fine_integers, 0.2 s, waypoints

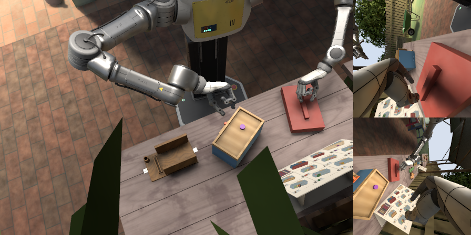R 523 -80 380, 66 24 -72, -35 94 0, 17, tips 15 27 134, 16 74 135, 7 46 80, -11 44 71. L 443 343 105, 69 -16 -71, 18 98 -5, 17, tips 15 -27 134, 16 -74 135, 7 -47 80, -11 -43 72. Base. Camera 1016 -275 1405, -45 0 -90, 22 97 -11
52272,-8032,37968,-4172,23369,1669,1709,1467,2707,13447,1619,7424,13519,696,4649,8004,-1057,4352,7107,44262,34335,10459,1853,23539,-1411,1710,1477,-2735,13390,1618,-7430,13498,686,-4701,8033,-1099,-4325,7160,0,0,0

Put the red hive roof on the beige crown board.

52262,-8021,37975,-4172,23367,1671,1692,1453,2721,13446,1600,7384,13511,681,4687,7971,-1056,4391,7089,44210,34233,9258,1851,23542,-1412,1723,1458,-2721,13389,1588,-7455,13499,676,-4699,8010,-1101,-4325,7171,-4,5,1
